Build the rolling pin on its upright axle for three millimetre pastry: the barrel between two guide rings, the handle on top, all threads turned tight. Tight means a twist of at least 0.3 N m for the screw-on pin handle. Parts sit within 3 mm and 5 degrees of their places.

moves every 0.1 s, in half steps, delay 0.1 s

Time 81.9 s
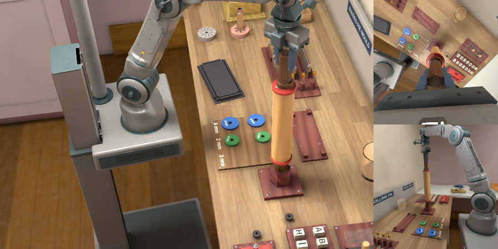C544 R550754568500600500557499418031e478722610

R500500500500610500500
R499500502500608500500
R499500502500592500500
R500500500500570500500
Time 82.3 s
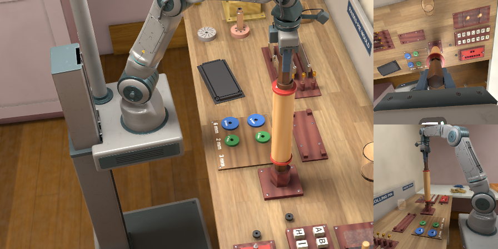C544 R550754568500600500482500402031e479722612

R500500500500540500500
hold
hold
R500500500500500500500
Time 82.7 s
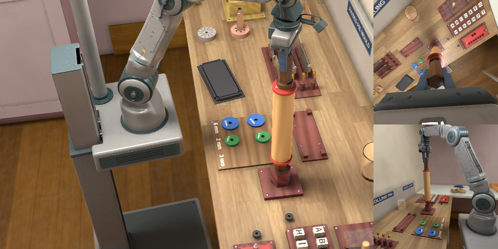C544 R550754568500600500459500409031e479722613

R500500500500500500517
hold
hold
hold
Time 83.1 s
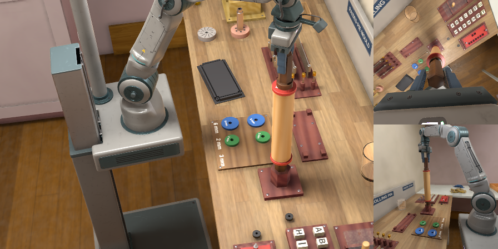C544 R550754568500600500459500409048e479722613

R500500500500496500500
R500500500500474500500
R500500500500446500500
R500500500500418500500
R500500500500398500500
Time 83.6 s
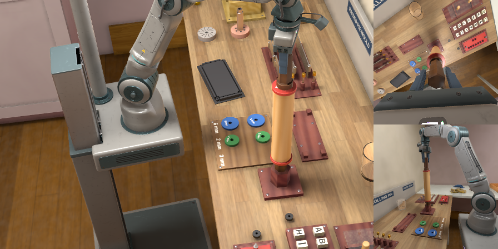C544 R550754568500600500484500401048e479722612

R500500500502388501500
R500500500502386501500
R500500500500384500500
R498500499500384500500
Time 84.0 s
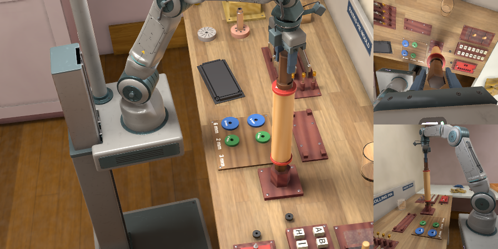C544 R550754568500600500559500420048e478722610

R498500499500386500500e492500485
R500500500500386500500
R500500500500386500500
R500500500500386500500
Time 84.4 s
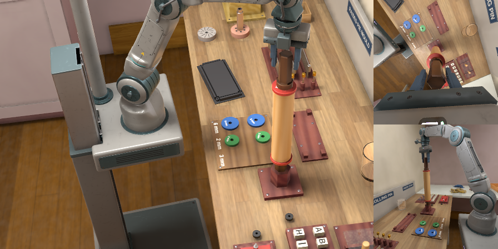C544 R550754568500600500599500489048e476722608

R502500501500386500500
R501500498500384500500
R500500500500384500500
R500500500500386500500
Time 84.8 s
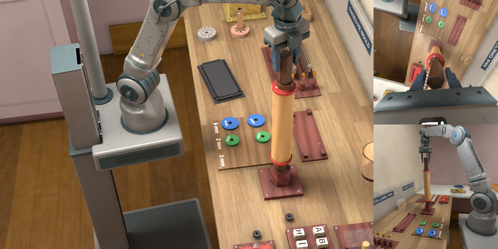C544 R550754568500600500575500566048e475722606

R499500502499386502500
R500500500499386502500
R500500500502386501500
R500500500502388501500
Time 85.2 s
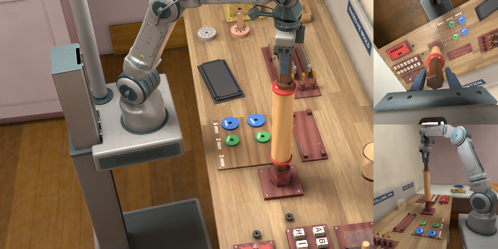C544 R550754568500600500503500600048e475722605

R500500500500404500500
R500500500500426500500
R500498500500458500500
hold
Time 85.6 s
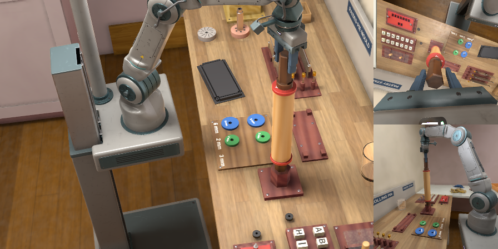C544 R550754568500600500444500583048e474722603

R500500500
hold
R500500500500500500460
R500500500500502500460
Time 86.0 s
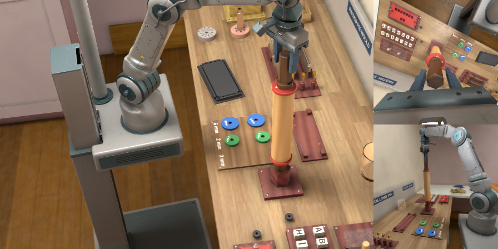C544 R550754568500600500442500581047e474722603

R502500501500506500467
R502500501500524500500
R500500500500548500500
R500500500500576500500
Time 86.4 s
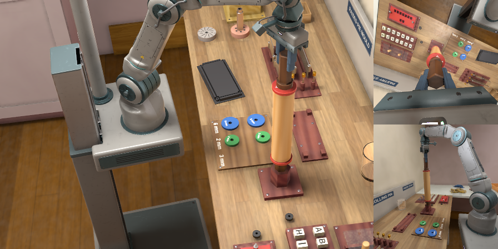C544 R550754568500600500451500587031e475722604

R500500500500594500500
R500500500500602500500
R500500500500604500500
R499500502498604499500
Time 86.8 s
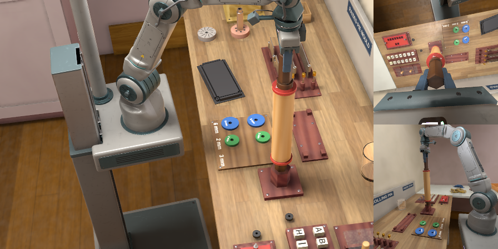C544 R550754568500600500516500599031e475722605

R499500502500602500500
R500500500500586500500
R500500500500568500500
R500500500500554500500
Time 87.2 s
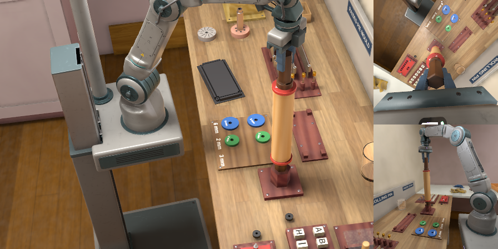C544 R550754568500600500574500568031e476722607

R500500500499546502500
R500500500499542502500e500500496
R498500499500542500500
R498500499500542500500
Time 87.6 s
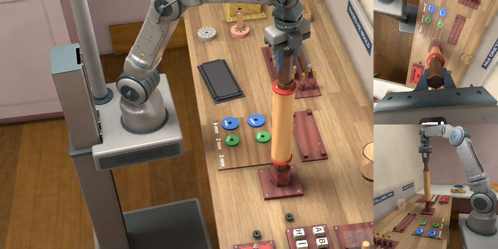C544 R550754568500600500592500539031e476721607

R500500500499538502500
R502500501499524502500
hold
hold
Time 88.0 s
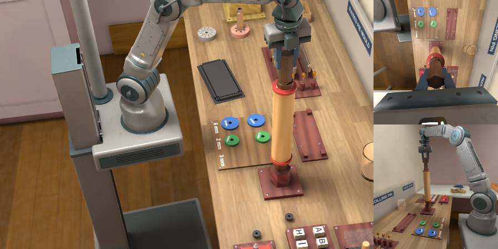C544 R550754568500600500598500518031e476722607

hold
R499500502499518502500
R498500499499538502500
R498500499500556500500
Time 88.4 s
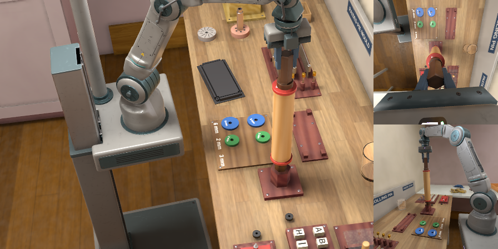C544 R550754568500600500600500510031e476722608

R498500499500566500500
R499500502499562502500
R499500502499550502500
R500500500499528502500
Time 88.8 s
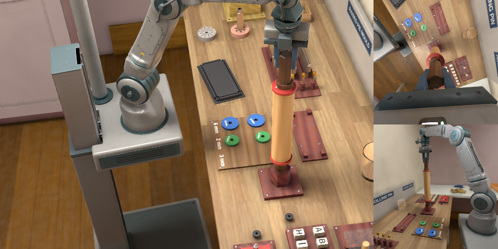C544 R550754568501600500594499467031e476721609

hold
hold
hold
R499500502499518502500
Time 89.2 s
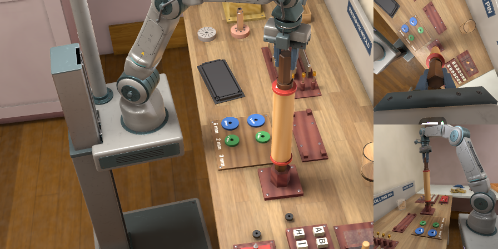C544 R550754568501600500592500460031e477722609

R500500500499538502500
R498500499500558500500
R498500499500568500500
R499500502499562502500
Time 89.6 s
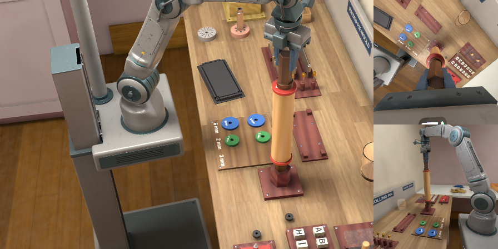C544 R550754568501600500571500429031e477722610

R500500500499548502500
R500500500500528500500
hold
hold
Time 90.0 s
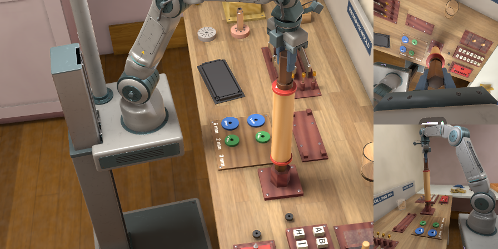C544 R550754568501600500552500415031e477722610

hold
R500500500502518501500
R500500500502538501500
R499500502500556500500
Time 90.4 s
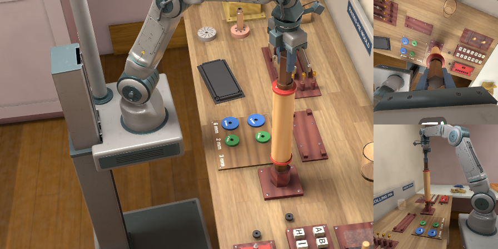C544 R550754568500600500541500409031e478722610

R499500502500566500500
R499500502500562500500
R500500500502550501500
R500500500502528501500
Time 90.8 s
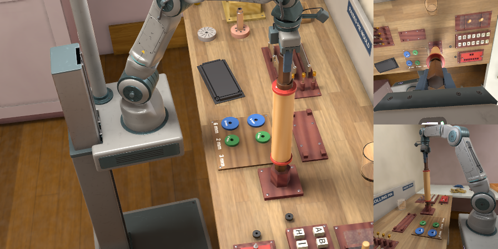C544 R550754568500600500500500400031e478722611

hold
hold
R497500501502500501517
hold
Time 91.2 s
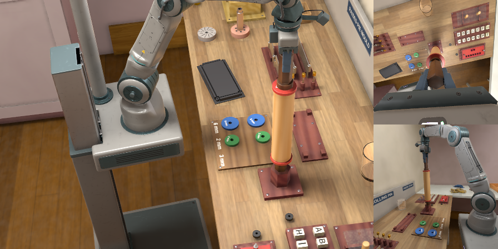C544 R550754568500600500496500400034e478722612

hold
R500500500500500500500
R501500498500496500500
R500500500500474500500
R500500500500448500500
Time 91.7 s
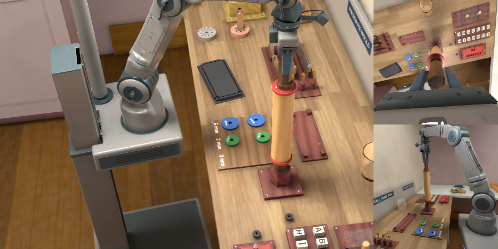C544 R550754568500600500498500400048e478722611

R500500500500420500500
R500500500500398500500
R500500500500388500500
R500500500500388500500
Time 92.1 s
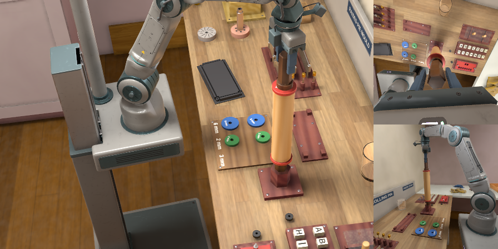C544 R550754568500600500556500417048e477722610

R500500500500388500500
R500500500500386500500
R500500500500386500500
R500500500500390500500
